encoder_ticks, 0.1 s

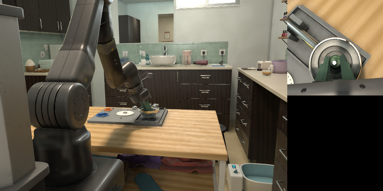R joints -1 47 99 -59 24 -81, 625 -97 57, 35 -34 -87, -70 -71 0, 20. Torso joints 487. Base. Camera -459 -353 360, 95 24 -20, 24 -97 -2
2032,2581,3176,1377,2322,1126,20,487,0,0,2048

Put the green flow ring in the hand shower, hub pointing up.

2032,2580,3176,1377,2322,1126,35,487,0,0,2048
